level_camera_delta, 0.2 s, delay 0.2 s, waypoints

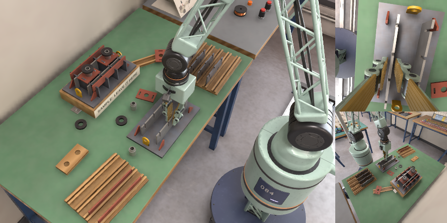R 56 1116 815, 0 100 0, -83 -1 55, 19. Base. Camera 2001, 3 80 60, 100 -3 0

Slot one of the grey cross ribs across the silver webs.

R500450500501500501500 B500500500
